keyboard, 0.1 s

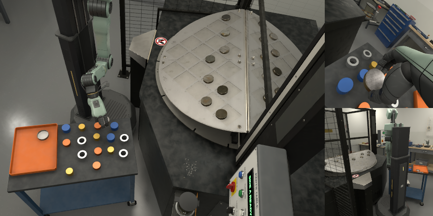R -225 1428 906, 6 100 -4, 35 -6 -94, 59, tips 19 16 149, 31 95 150, 8 93 149, -14 51 68. Base. Camera 2292, 8 81 58, 100 -9 0

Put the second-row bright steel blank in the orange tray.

> a26 f4 s4 e2 x15
